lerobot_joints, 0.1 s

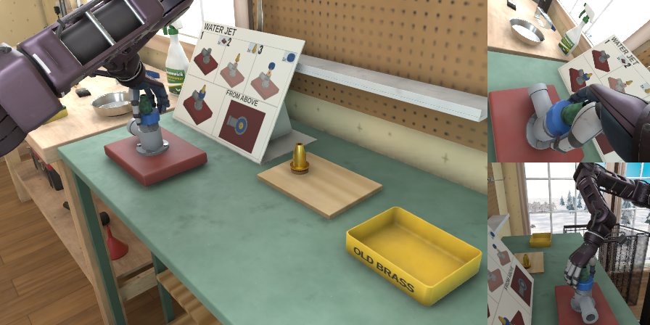R joints 112 17 -125 103 63 -51 90, 536 9 124, -1 0 -100, 98 18 -1, 64, tips 12 1 104, 18 78 105, 3 78 105, -11 78 102, -23 79 90. Torso joints 680. Base. Camera -213 -718 515, 75 47 -47, 50 -87 -7
{"j1.pos": 112.1, "j2.pos": 17.4, "j3.pos": -125.0, "j4.pos": 103.2, "j5.pos": 62.9, "j6.pos": -50.8, "j7.pos": 90.4, "grip.pos": 80, "thumb_x.pos": 12.4, "thumb_y.pos": 0.8, "thumb_z.pos": 104.4, "index_x.pos": 18.1, "index_y.pos": 77.6, "index_z.pos": 105.3, "middle_x.pos": 3.2, "middle_y.pos": 77.8, "middle_z.pos": 105.3, "ring_x.pos": -10.7, "ring_y.pos": 78.1, "ring_z.pos": 102.1, "little_x.pos": -22.9, "little_y.pos": 79.4, "little_z.pos": 90.0, "t1.pos": 679.7, "forward.pos": 0.0, "left.pos": 0.0, "turn_left.pos": 0.0}

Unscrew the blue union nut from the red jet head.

{"j1.pos": 110.1, "j2.pos": 8.3, "j3.pos": -122.0, "j4.pos": 96.7, "j5.pos": 70.9, "j6.pos": -72.8, "j7.pos": 116.0, "grip.pos": 80, "thumb_x.pos": 12.3, "thumb_y.pos": 1.1, "thumb_z.pos": 104.4, "index_x.pos": 18.1, "index_y.pos": 77.5, "index_z.pos": 105.3, "middle_x.pos": 2.7, "middle_y.pos": 78.3, "middle_z.pos": 105.3, "ring_x.pos": -10.7, "ring_y.pos": 78.2, "ring_z.pos": 102.0, "little_x.pos": -23.7, "little_y.pos": 79.9, "little_z.pos": 90.4, "t1.pos": 680.8, "forward.pos": 0.0, "left.pos": 0.0, "turn_left.pos": 0.0}
